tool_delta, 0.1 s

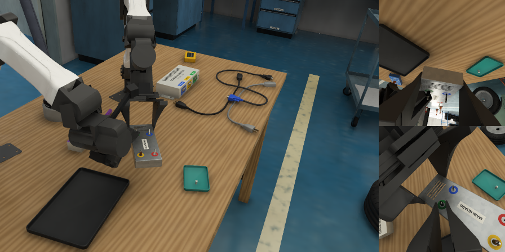R -100 493 735, 38 64 67, 86 2 -51, 14. L -89 510 788, 10 86 -50, 97 3 24, 64. Camera 635, 5 53 85, 100 -8 0

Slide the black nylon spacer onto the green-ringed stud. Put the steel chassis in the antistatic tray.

R496502495499500500506 L499500500500500500490
